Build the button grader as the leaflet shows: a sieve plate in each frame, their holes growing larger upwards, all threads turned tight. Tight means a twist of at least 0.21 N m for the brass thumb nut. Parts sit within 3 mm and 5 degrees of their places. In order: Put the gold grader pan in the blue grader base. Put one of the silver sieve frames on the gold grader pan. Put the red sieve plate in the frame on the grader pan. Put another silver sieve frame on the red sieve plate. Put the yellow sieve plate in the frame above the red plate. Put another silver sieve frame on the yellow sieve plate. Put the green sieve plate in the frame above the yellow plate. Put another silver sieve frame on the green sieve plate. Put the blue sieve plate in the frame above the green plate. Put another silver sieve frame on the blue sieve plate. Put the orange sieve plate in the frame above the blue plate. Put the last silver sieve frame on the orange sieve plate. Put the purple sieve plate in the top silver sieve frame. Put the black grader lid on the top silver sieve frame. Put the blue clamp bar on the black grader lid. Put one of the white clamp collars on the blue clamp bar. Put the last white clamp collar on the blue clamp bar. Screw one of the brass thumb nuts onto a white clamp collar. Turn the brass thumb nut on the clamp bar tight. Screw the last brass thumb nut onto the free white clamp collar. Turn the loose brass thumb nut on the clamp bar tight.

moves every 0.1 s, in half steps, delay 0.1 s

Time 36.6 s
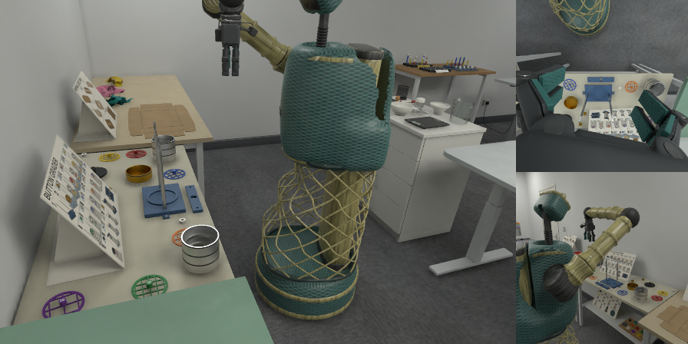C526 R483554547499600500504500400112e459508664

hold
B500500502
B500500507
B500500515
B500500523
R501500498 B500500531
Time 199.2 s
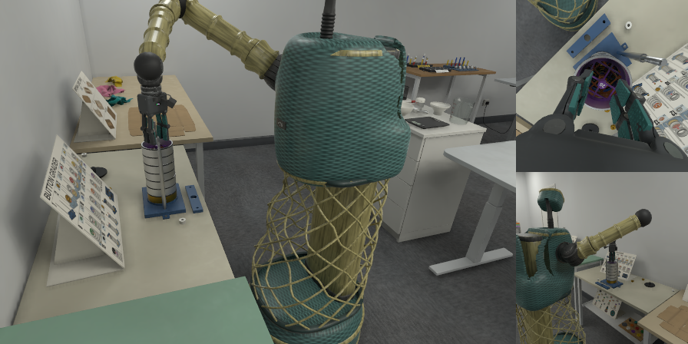C526 R420604532500600500441500419042e422507646

R452428525
R428474539
R415516548
R409542551
R410548550
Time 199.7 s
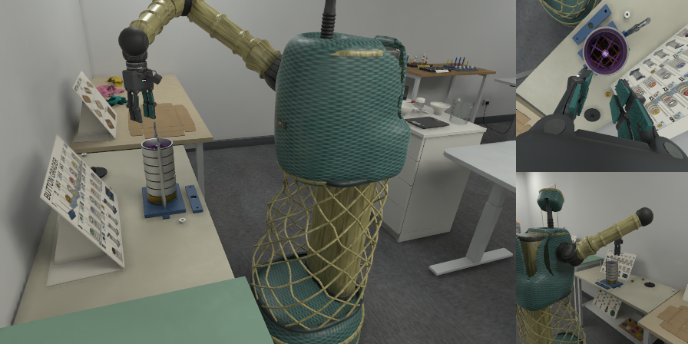C526 R406591540500600500441500419042e426507656

R412550551
R412552551
R412552551
R412552548
R412552548
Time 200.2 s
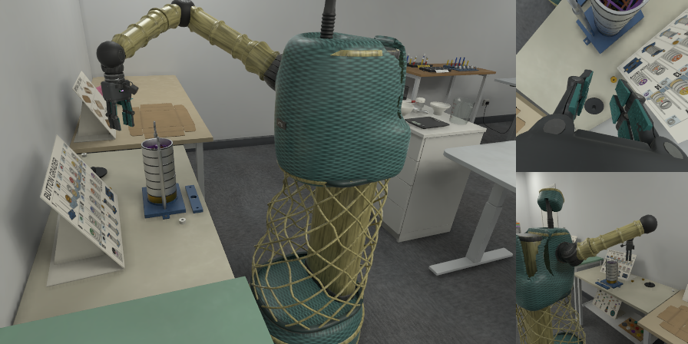C526 R382604554501600500441500419042e424518663

R412550548
R413552550
R413554550
R416558550
R419564546
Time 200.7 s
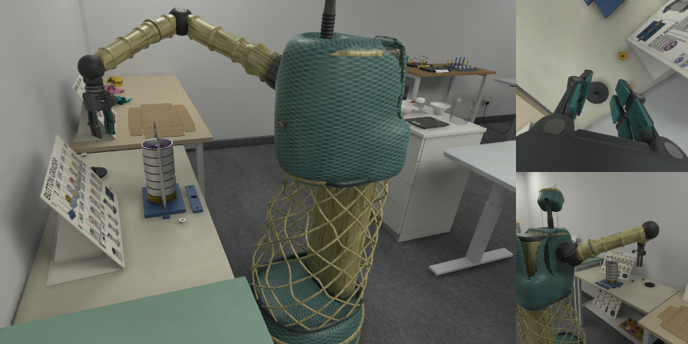C526 R356619568501600500441501419042e420529664

R425574542
R435582537
R447592529
R462594520
R480580512
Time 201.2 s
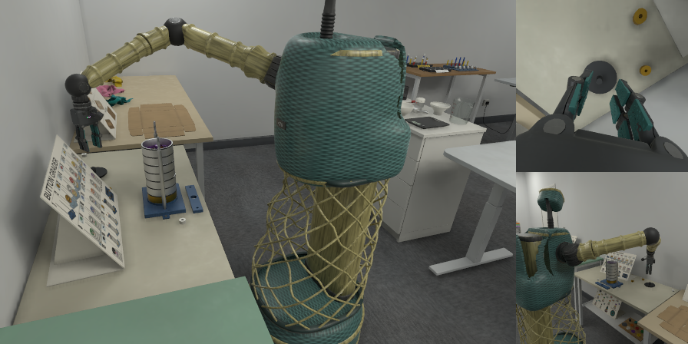C526 R340638578501600500441501419042e416538660

R493558505500498503500
R500530500
hold
hold
hold
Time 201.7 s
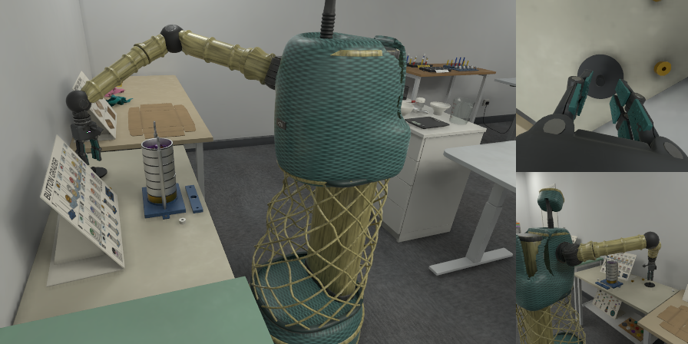C526 R337651579500600500442500419042e413543658

R502516501
R502534504
R502542504
R500540503
R502534501
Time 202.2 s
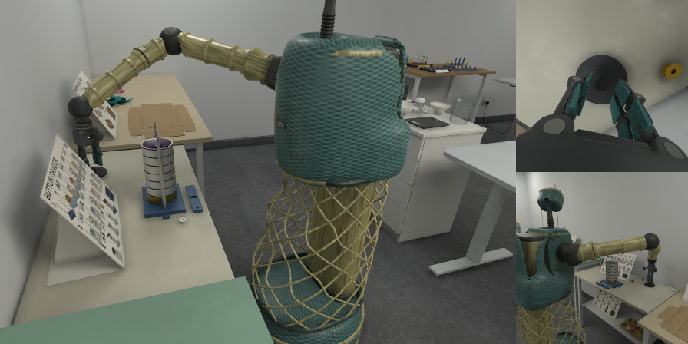C526 R337659580501600500442500419042e412547657

R501526498
R501516498
hold
hold
hold
hold
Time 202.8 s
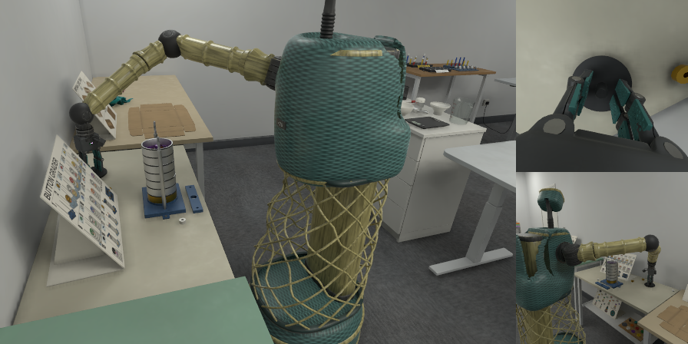C526 R337663580500600500442500419042e411549656

R500498500500500500460
R500498500500500500460
R501498498499500502460
R503498500500500500472
hold
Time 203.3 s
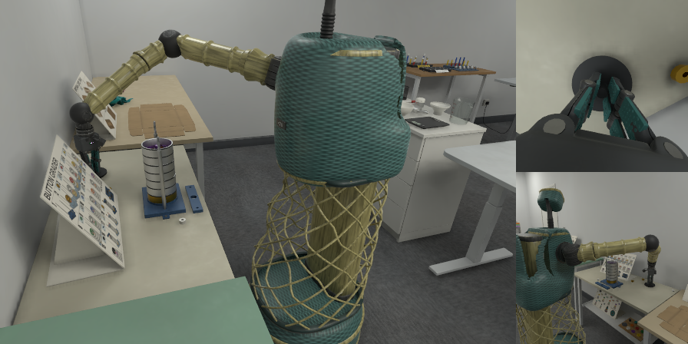C526 R337663580500600500442500419016e411549656

hold
hold
R501496498
R501492498
R500474497
R500454500
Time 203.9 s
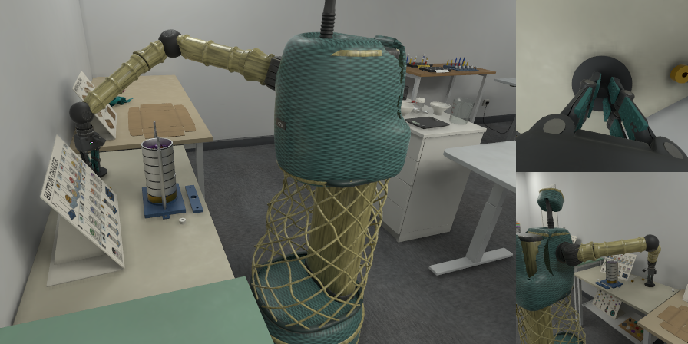C526 R337661580500600500442500419016e412548656

R501426498
R504404498
R511394491
R520394486
R532400480
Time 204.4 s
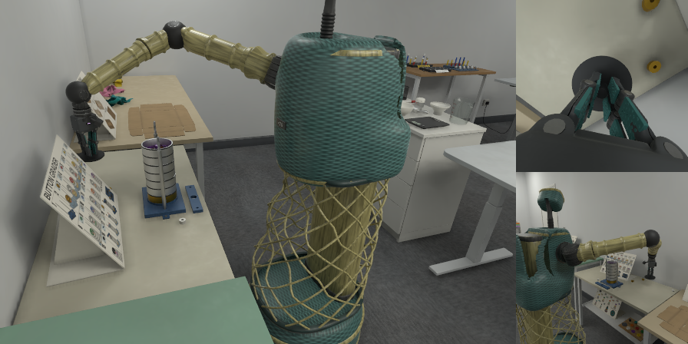C526 R339637579500600500442500419016e416538662

R545406475500500500500
R555414466500494500500
R563418459500488500500
R572426456501480498500
R576434454500474497500
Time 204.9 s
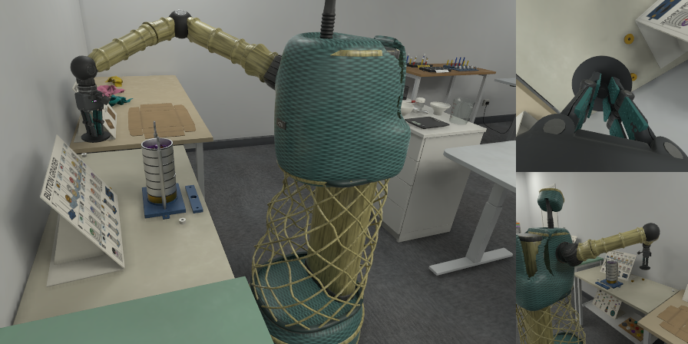C526 R354614570499600500449499414016e422527666

R578442454500468497500
R580446452500466497500
R581452451500464500500
R581456451500464500500
R580460452501464498500
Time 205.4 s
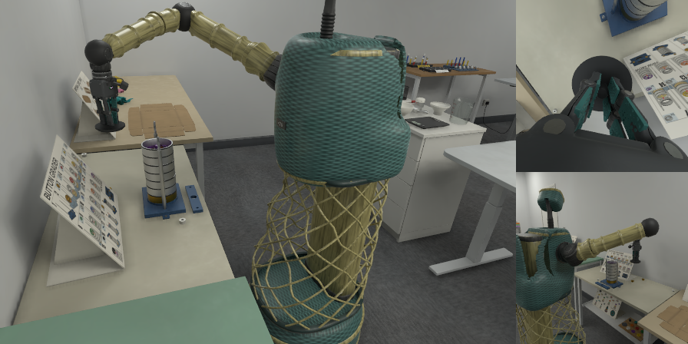C526 R373602560499600500474500403016e424522666

R578462454500462497500
R580462452498462499500
R581460451498464499500
R584460450501464498500
R585458449501466498500
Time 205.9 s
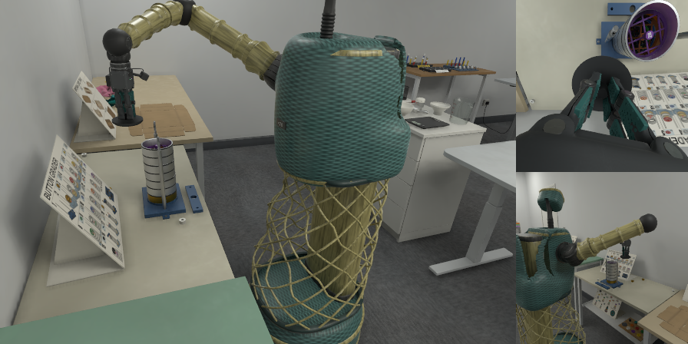C526 R394591547499600500508500400016e425515663

R586460447498468499500
R586464447498472499500
R583490452498480499500
R572518459500488497500
R545536472500494497500
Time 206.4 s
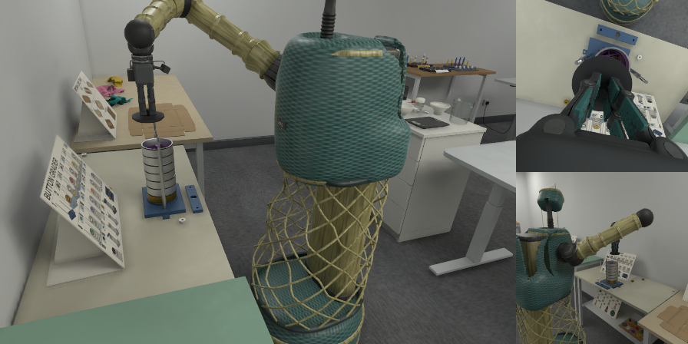C526 R418586534499600500532500405016e424507652

R518540489
R503528500
hold
hold
hold
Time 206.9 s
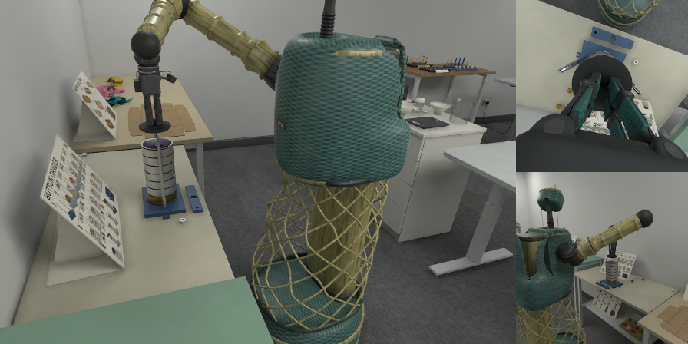C526 R420592532500600500533499406016e423509650

hold
hold
R503518500
R503538500
R503548500
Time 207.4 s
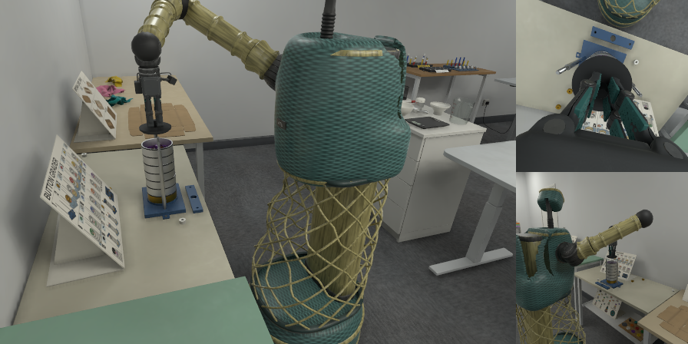C526 R420594532500600500533500406016e423509650

R502544501
R502538501
R501530498
R501522498
R501516498
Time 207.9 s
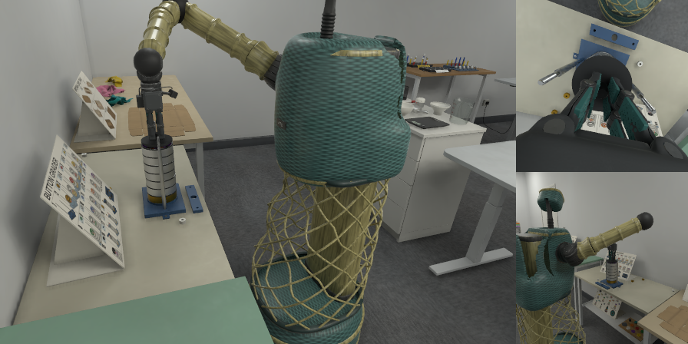C526 R420605532500600500533500406016e420513648

R500508500
hold
hold
R500500500500500500510
R501500498500500500506
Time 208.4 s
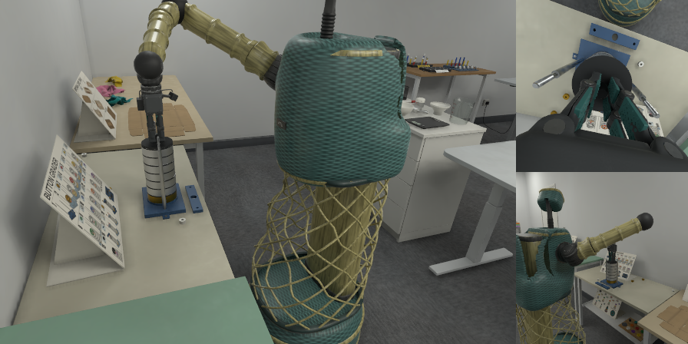C526 R420606532500600500533500406016e419514648

hold
hold
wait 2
R502476501500500500520
R507456501
R521458502500506500500
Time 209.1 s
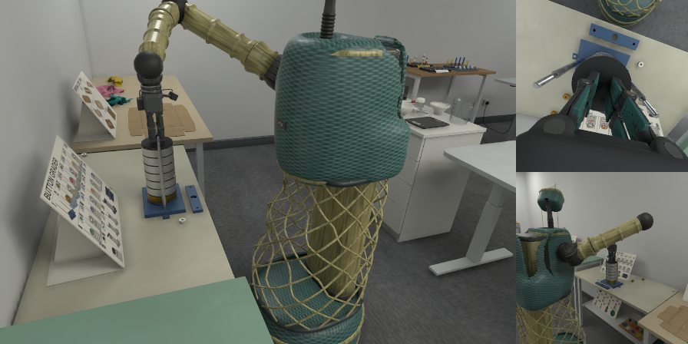C526 R420605532500600500533500406022e420513648

R535474506500516500500
R533486504502526501500
R526494504500534500500
R520496501501536498500
R519498503501536498500e504492498
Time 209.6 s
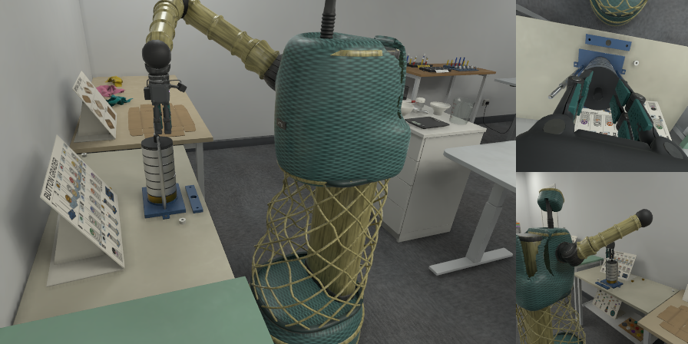C526 R427598534499600500516500401042e423508649

R517498501500538500500
R516500503500538500500
R516498503500538500500
R516498500500538500500
R516498500500536500500
